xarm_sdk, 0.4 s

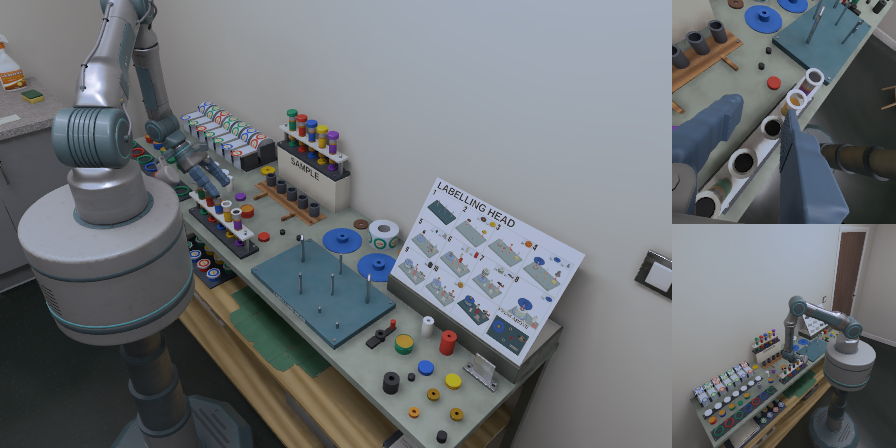R 390 171 1020, 24 -60 -76, -93 -38 0, 50. Base. Camera -286 -1028 1902, 57 56 -60, 71 -70 2
arm.set_servo_cartesian([390.1, 170.5, 1020.2, 179.7, -40.2, -67.8])
arm.set_gripper_position(475)
base.move(0.0, 0.0, 0.0)

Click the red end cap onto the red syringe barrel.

arm.set_servo_cartesian([402.3, 144.2, 1070.7, 179.7, -31.3, -61.4])
base.move(0.0, -0.2, 0.0)
